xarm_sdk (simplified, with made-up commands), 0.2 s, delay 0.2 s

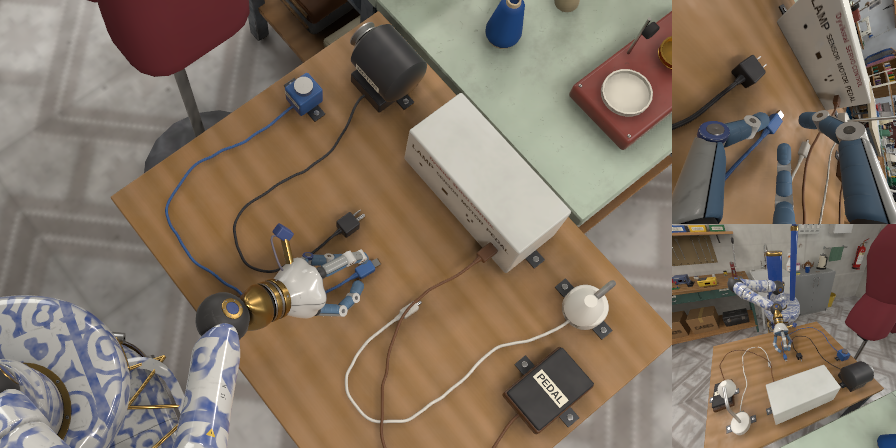R 612 -15 50, 84 9 -53, 35 -84 42, 40, tips 0 -28 147, 24 14 147, -25 14 147. Base. Camera 423 -347 1397, 14 29 -95, 90 -43 0
arm.set_servo_cartesian([611.9, -14.7, 50.2, 141.8, -47.3, 52.9])
arm.set_gripper_position(240)
arm.move_thumb(0.0, -27.9, 146.7)
arm.move_index(24.3, 13.8, 146.8)
arm.move_middle(-24.6, 14.3, 146.7)
base.move(0.0, 0.0, 0.0)

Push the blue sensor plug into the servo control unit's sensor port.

arm.set_servo_cartesian([611.0, -15.6, 42.8, 141.8, -47.3, 52.4])
arm.set_gripper_position(220)
arm.move_thumb(0.0, -24.9, 146.7)
arm.move_index(21.3, 12.8, 146.8)
arm.move_middle(-22.6, 12.4, 146.7)
base.move(0.1, 0.0, 0.0)
